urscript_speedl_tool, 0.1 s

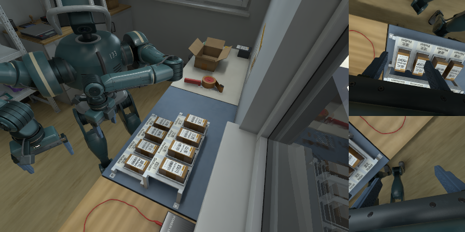R -380 547 307, 0 100 0, -80 0 -60, 110. L -245 568 471, 0 100 0, 39 0 92, 76. Base. Camera 1617, 4 72 70, 100 -5 0

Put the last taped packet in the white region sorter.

halt
